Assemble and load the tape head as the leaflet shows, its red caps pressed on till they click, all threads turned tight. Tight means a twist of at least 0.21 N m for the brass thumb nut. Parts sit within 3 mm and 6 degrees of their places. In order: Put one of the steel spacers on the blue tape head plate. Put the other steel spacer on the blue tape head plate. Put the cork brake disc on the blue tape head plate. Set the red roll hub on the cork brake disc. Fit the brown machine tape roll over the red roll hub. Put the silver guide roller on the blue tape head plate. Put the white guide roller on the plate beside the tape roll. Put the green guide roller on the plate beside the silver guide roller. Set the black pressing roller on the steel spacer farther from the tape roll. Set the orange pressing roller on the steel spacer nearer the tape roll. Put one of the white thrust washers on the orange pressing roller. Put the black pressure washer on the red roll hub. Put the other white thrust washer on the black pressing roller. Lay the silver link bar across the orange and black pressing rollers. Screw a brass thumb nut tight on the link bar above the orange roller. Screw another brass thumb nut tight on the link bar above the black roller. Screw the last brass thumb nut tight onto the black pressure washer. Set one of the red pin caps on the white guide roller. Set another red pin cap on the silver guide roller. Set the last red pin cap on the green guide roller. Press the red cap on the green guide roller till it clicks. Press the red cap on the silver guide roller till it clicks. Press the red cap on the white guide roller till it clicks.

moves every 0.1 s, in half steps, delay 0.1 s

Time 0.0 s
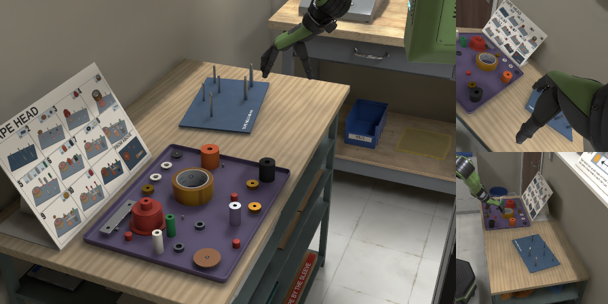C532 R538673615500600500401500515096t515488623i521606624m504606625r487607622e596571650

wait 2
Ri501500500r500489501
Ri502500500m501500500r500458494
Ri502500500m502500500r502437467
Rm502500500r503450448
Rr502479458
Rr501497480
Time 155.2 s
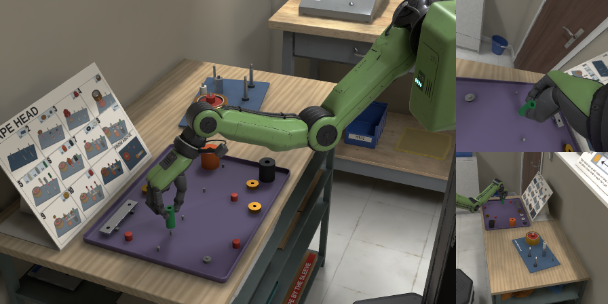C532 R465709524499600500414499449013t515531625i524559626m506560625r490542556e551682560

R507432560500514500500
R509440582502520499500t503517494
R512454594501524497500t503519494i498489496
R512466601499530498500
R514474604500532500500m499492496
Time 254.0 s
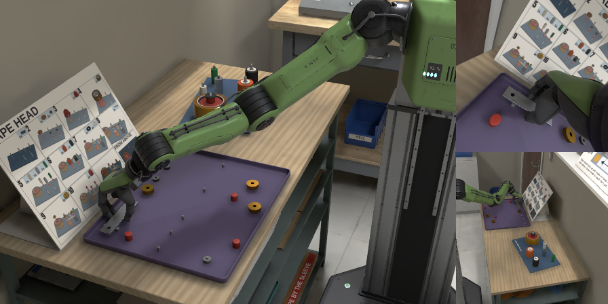C532 R433726536500600500408500539026t515526624i524567625m506567625r490540566e515676573

Rt501512497i499496499m500496498r500500497
Rt502520494i499492498m500493497
Rt502520494i499491498m499491497r500500497
R500500500t501520494i498488497m499489497r500500497
Rr500500497
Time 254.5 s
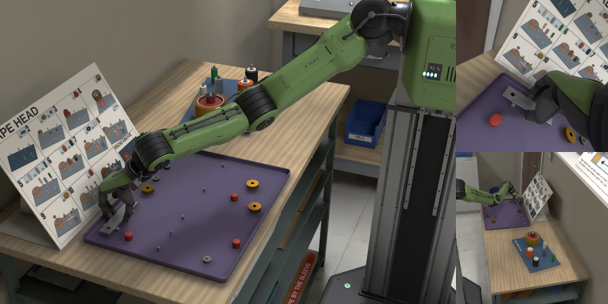C532 R433726536500600500408500539023t515528624i524566625m506566625r490540562e515676573

Rr500500497
Rt502521493i499489497m500490496r500500497
hold
R500494500r500501498
R500484500500502500500
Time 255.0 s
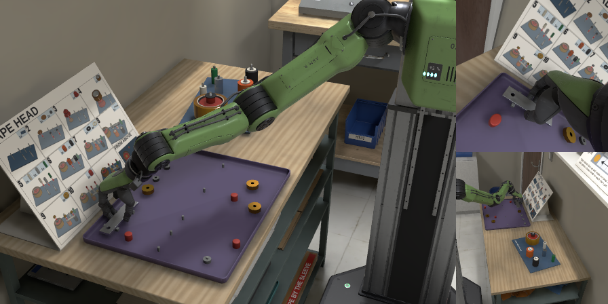C532 R433726536500600500408500539023t515528624i524566625m506566625r490541558e515676573

R501466497500506500500
R503450497500508500500r500501499
R512436487500504500500
R529428469500496500500
R547430449500486500500r500501499
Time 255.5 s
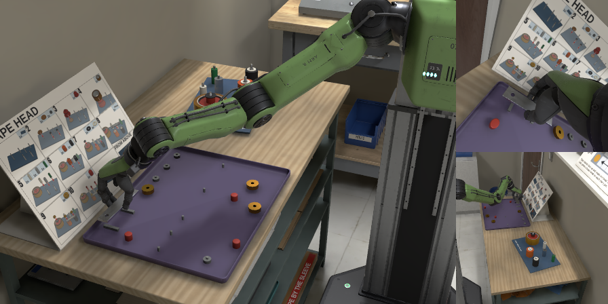C532 R436712533500600500409500541023t515528624i524566625m506566625r490542557e514674573

R562442434500476500500
R567456426502468499500
R567468424501464497500
R565478425499462498500
R564486427500462500500
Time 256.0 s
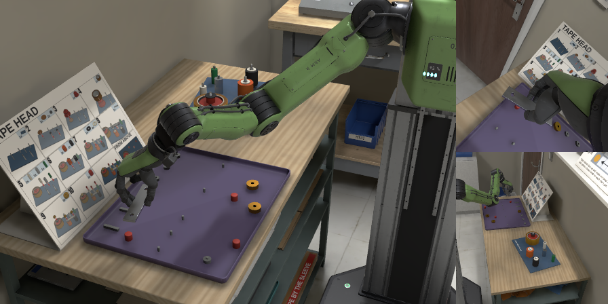C532 R455700512500600500401500510023t515528624i524566625m506566625r490543556e518678568

R563492430500462500500
R563494430499462498500
R563496430499464498500
R563498430500462500500
R562500428498462501500
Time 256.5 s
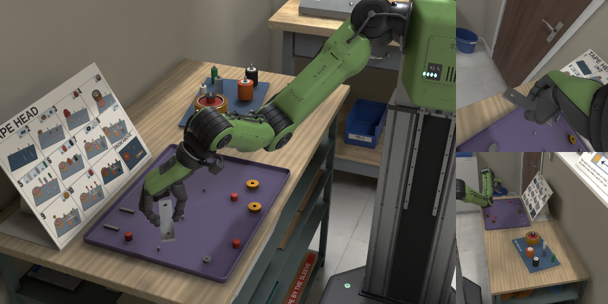C532 R470699496500600501402500478023t515528624i524566625m506566625r490543556e526683560

R562500428498464501500
R564502427499462498500
R566502427500462500500
R564502429500464500500
R560502433500468500500
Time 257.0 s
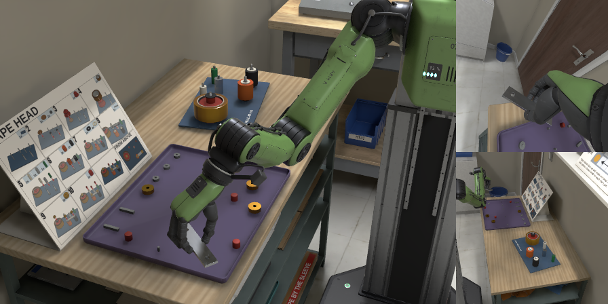C532 R486700477500600500416500446023t515528624i524566625m506566625r490543556e536686549

R550502446500474500500
R538504459500480500500
R526504473500488500500
R517502483497494499500
R509500490497496499500
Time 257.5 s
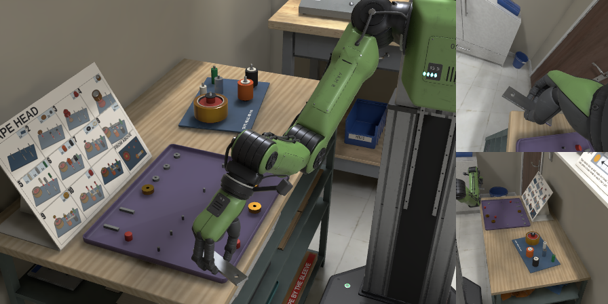C532 R495700467500600500426500433023t515528624i524566625m506566625r490543556e541686543

R505500496500498500500
hold
hold
B499500498
B497500493
B494500484
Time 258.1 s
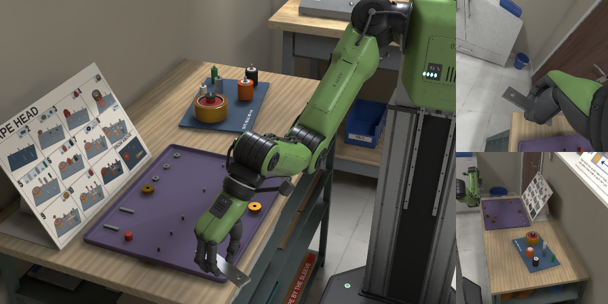C532 R495701467500600500426500433023t515528624i524566625m506566625r490543556e541686543

B491500475
R499498503 B488500466
B486501459
R499500503 B483501452
B480501446
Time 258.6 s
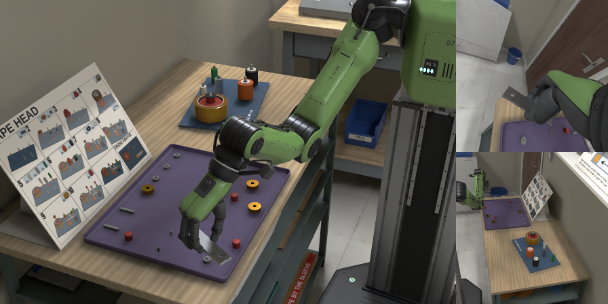C532 R483701493500600500417500444023t515528624i524566625m506566625r490543556e539686562

B478501440
B476501434
R501498502 B474502429
B473502425
B472502422
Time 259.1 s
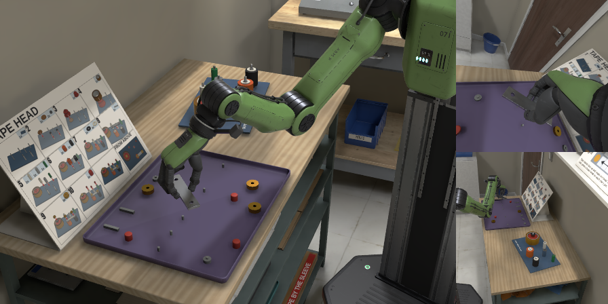C532 R471701539500600501407500464023t515528624i524566625m506566625r490543556e542686597

B471502420
B470502418
B470503417
B470503417
B471503419
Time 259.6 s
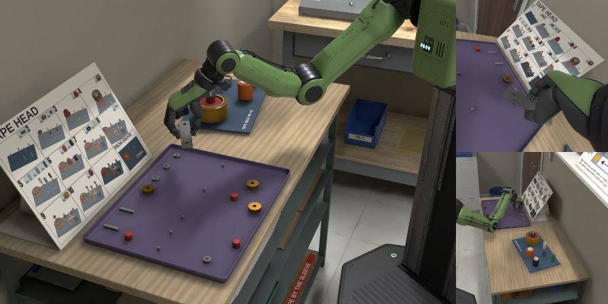C532 R472701604500600500400500494023t515528624i524566625m506566625r490543556e558686638

R502498499500500500500 B471502423
B472502425
B474502428
B476502431
B477502438
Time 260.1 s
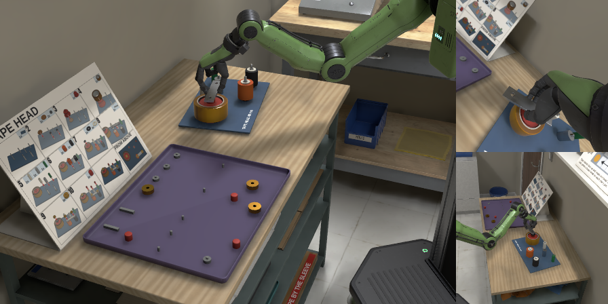C532 R492701661500600500403500523023t515528624i524566625m506566625r490543556e583686668

R499500498 B479502444
B482502450
B485501457
R497500499 B487501465
B490501472
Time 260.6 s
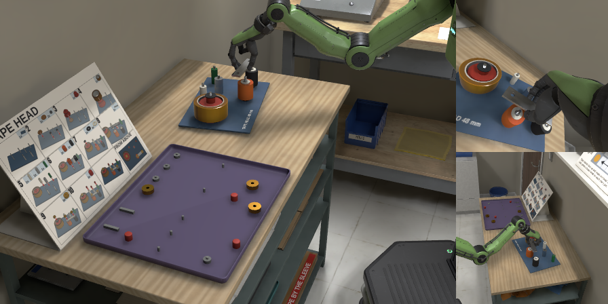C532 R515701697500600500409500542023t515528624i524566625m506566625r490543556e603686684

R499500498 B493501479
B496501488
B499501492
R497500499 B501501482
B501501464
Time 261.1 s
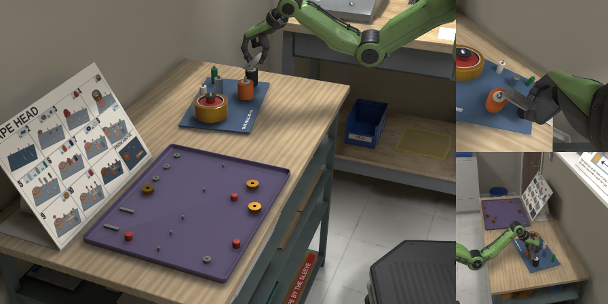C532 R520701703500600500411500546023t515528624i524566625m506566625r490543556e608686687

R501498504 B500501450
B500501449
B500501460
R499500496 B500501479
hold
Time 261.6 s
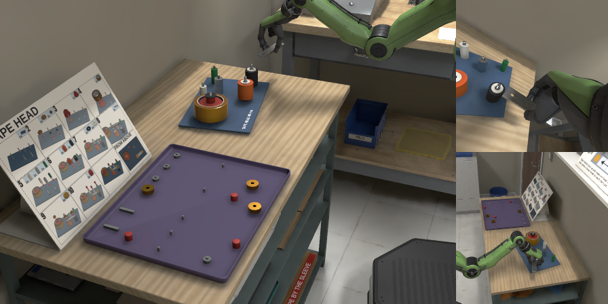C532 R536700728500600500420500559023t515528624i524566625m506566625r490543556e619686698

R499500496
hold
hold
hold
R494500490500496500500 B500500500
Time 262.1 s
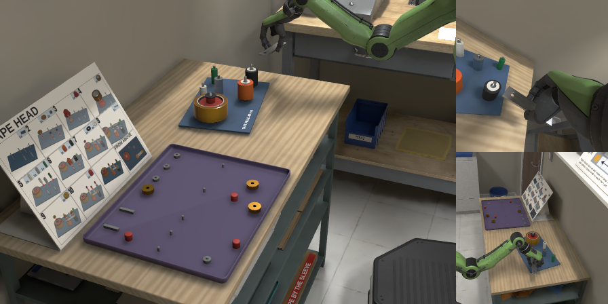C532 R536701728500600500419500559023t515528624i524566625m506566625r490543556e619686697

R486500480500492500500
R475498465500486500500
R466498453500480500500
R453498435500474500500
R444500423500470500500
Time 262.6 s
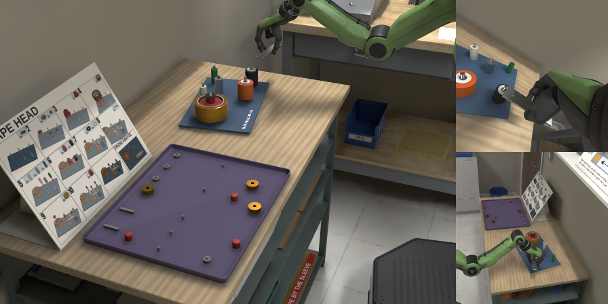C532 R529701719500600500413500549023t515528624i524566625m506566625r490543556e614684691

R440502420500470500500
R446502424501474502500
R457504440499480503500
R470506456500486500500
R481508475500492500500
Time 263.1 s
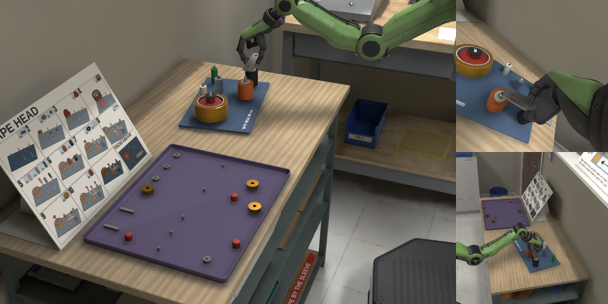C532 R516702701500600500404500527023t515528624i524566625m506566625r490543556e606678681

R493512488
R499510496
hold
hold
R500500500500500500500
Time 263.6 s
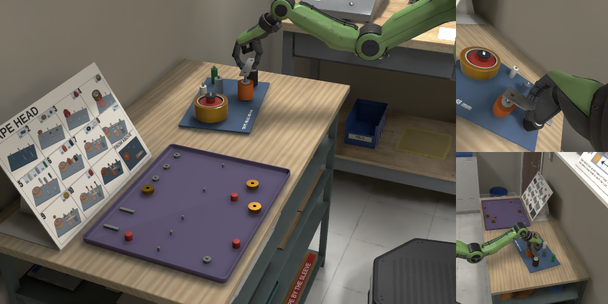C532 R514704699500600500403500525023t515528624i524566625m506566625r490543556e606679680

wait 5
R502502499502498499500
R502504499504496500500
R502508499504496500500
R500510500502498499500
R500512500
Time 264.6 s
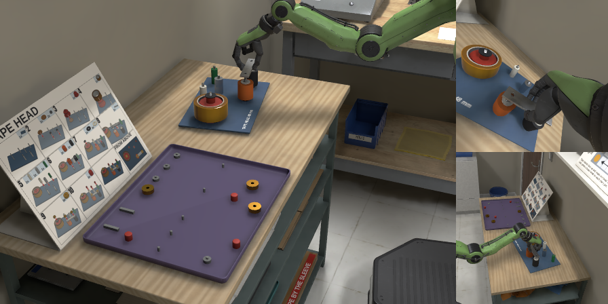C532 R514705699500600502402500522023t515528624i524566625m506566625r490543556e606679680

R500510500
R502510499
R500510500
R500510500
R500508500
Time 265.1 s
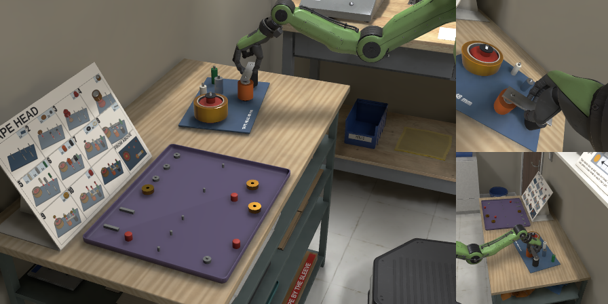C532 R514708699500600502402500522023t515528624i524566625m506566625r490543556e607680680

R500506500
hold
hold
hold
Rt501510497i499495498m500495498
R500500500t499500500i500499500m500499500
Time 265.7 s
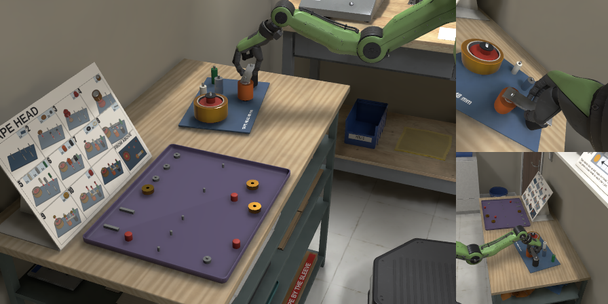C532 R514709699500600502403500522024t515527624i524566625m507566625r490543556e607681680

Rt500499500i500502500m500501500
R500498500t500498500i500503500m500503500
R500488500t500497500i500504500m500504500
R501476497t500493500i500507500m500507500r500499502
R500464494t500494500r500499505
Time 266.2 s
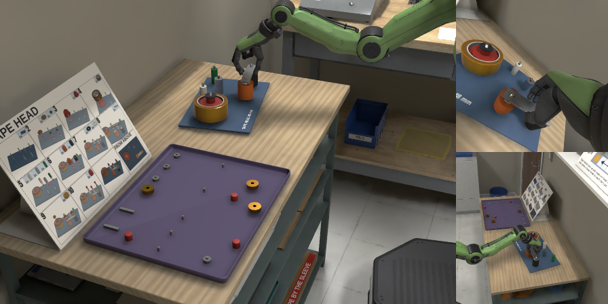C532 R514707699500600502403500522033t515523624i524571626m507571626r490543556e607680680

R498458484500496500500r500499505
R497464454500488500500r500499506
R496476424498480501500r500499505
R495488405498474501500r500499504
R493496402498474501500
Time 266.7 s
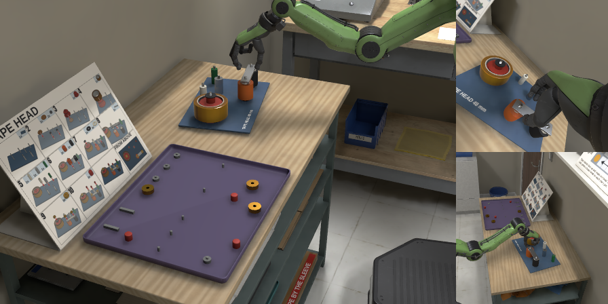C532 R513699682499600501400499507041t515519624i524575625m507574626r490541565e604679673

R495502412497476499500
R496504424499480498500
R497504443500484500500
R498504458500488500500
R500504472
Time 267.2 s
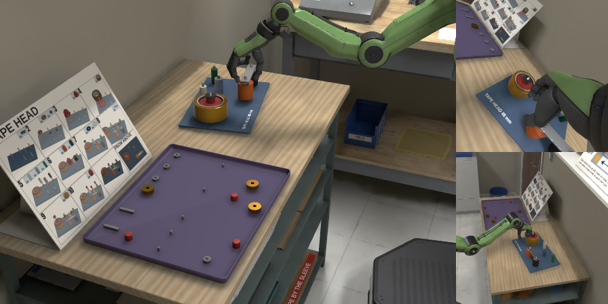C532 R512700667500600500400500492041t515519624i524575625m507575626r490540566e603678664

R500504485498496501500
R500504494
R499502498500500500500
hold
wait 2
B500500507
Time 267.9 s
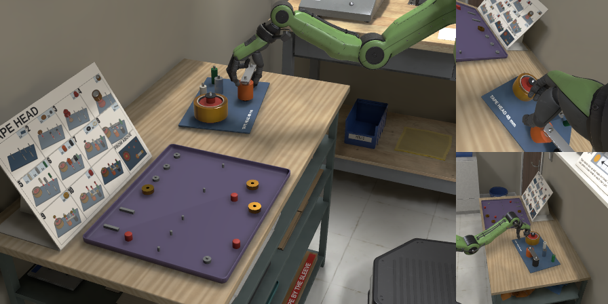C532 R512701665500600500400500490041t515519624i524575625m507575626r490540566e603678663

B500500520
R499500496 B500500536
B500500549
R499500496 B500500559
B500500566
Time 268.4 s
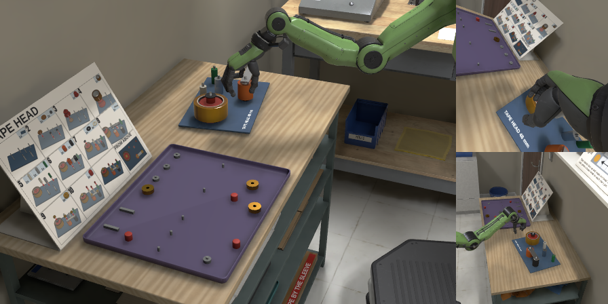C532 R506701636500600500403500474041t515519624i524575625m507575626r490540566e598678651

R502498499500500500500 B500500572
B500500574
R499500498 B500500574
B500500570
R500500500 B499500564
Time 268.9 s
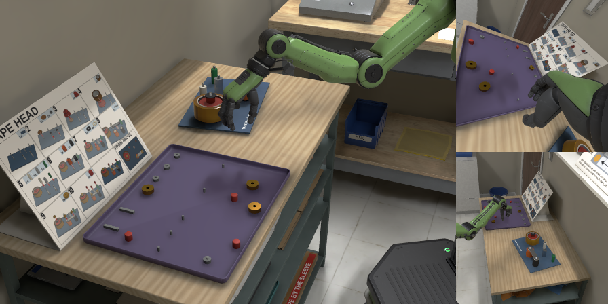C532 R508701588500600500414500449041t515519624i524575625m507575626r490540566e592678628

B499500554
B500500543
R501500502 B500500529
R499500503 B500500515
R500500504
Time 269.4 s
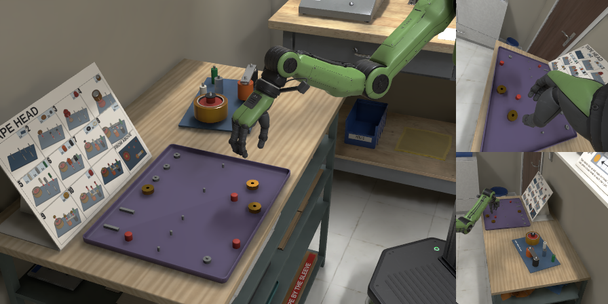C532 R513701568500600500421500439041t515519624i524575625m507575626r490540566e592678615

hold
hold
hold
R500502500
R500510500
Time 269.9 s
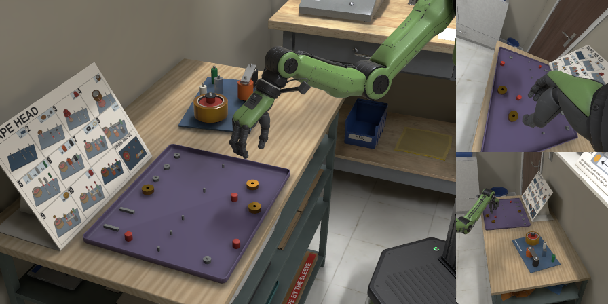C532 R513701569500600500421500439041t515519624i524575625m507575626r490540566e592678615

R500522500500500500500
R500538500
R500552500
R500566500500502500500
R500576500
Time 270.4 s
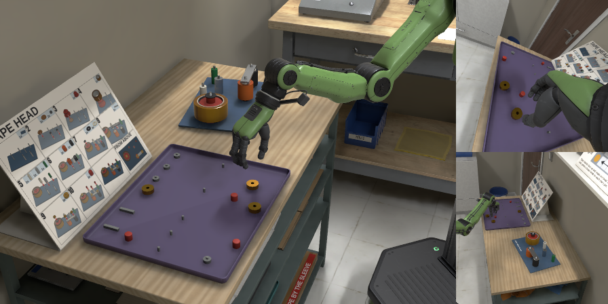C532 R513712569500600500420500440041t515519624i524575625m507575626r490540566e594682617

R500568500
R500554500
R500538500500502500500
R500524500
R500512500
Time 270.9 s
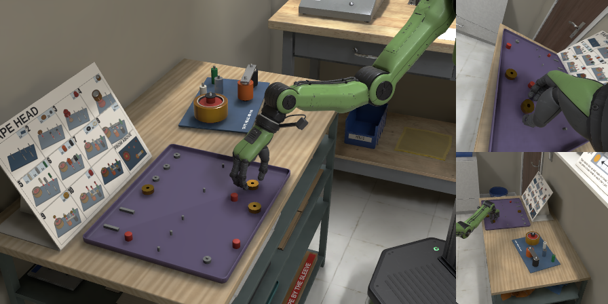C532 R513726569500600500419500441041t515519624i524575625m507575626r490540566e596684618

R500506500
hold
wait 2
Rt500505500i500495500m500494500
hold
Rt500505500i500495500m500494500
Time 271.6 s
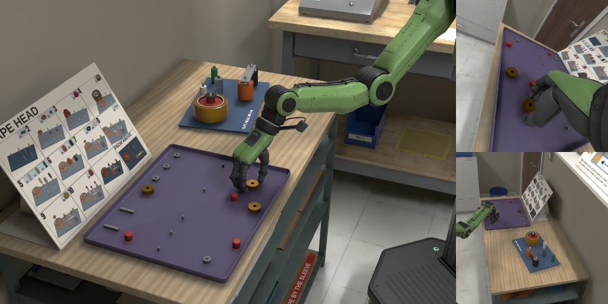C532 R513726569500600500419500441033t515522624i524571625m507570626r490540566e596684618

Rt500504500i500495500m500494500
Rt500504500i500495500m500494500
Rt500504500i500494500m500494500
Rt500502499i500498499m500499499
Rt501508498i499497499m499497498r500500499
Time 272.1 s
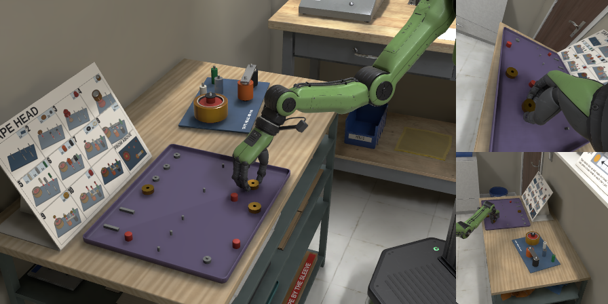C532 R513726569500600500419500441026t515524625i524566626m507564626r490540566e596684618

Rt501514496i499495498m499495497r500500497
Rt501515496i499493498m500494497
Rm500494498r500500497
Ri499492498r500500497
hold
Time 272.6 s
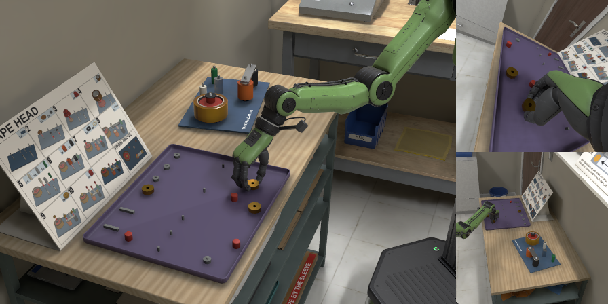C532 R513726569500600500419500441024t515526624i524567625m506564625r490540562e596684618

Rr500500497
hold
R500494500r500501497
R500484500
R500470500
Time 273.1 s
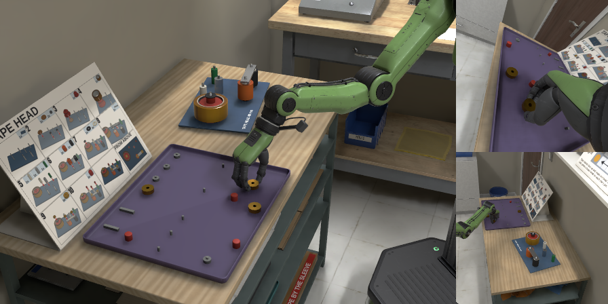C532 R513726569500600500419500441024t515526624i524566625m506564625r490541558e596684618

R501454502500498500500r500501499
R498440512500500500500
R496428527500506500500
R493428552500514500500
R489436575500520500500
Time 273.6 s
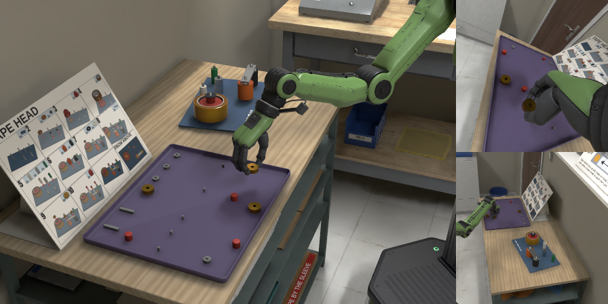C532 R512711573500600500418500443024t515526624i524566625m506564625r490542556e594683619

R486450589500524500500
R483462599500528500500
R484474601500532500500
R483482604501532497500
R484490605502534499500
